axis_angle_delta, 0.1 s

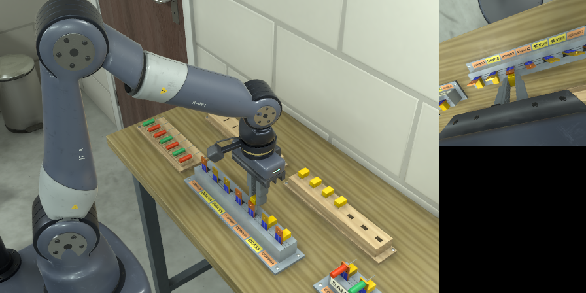R 404 -141 87, 0 0 -100, 8 100 0, 14. Base. Camera -112 -703 827, 47 62 -62, 77 -63 -4

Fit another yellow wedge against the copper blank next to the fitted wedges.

position: 0.0 0.0 -0.1; rotation: 0.95 -0.29 0.08 0.1; gripper: 0.0
base: 0.0 0.0 0.0
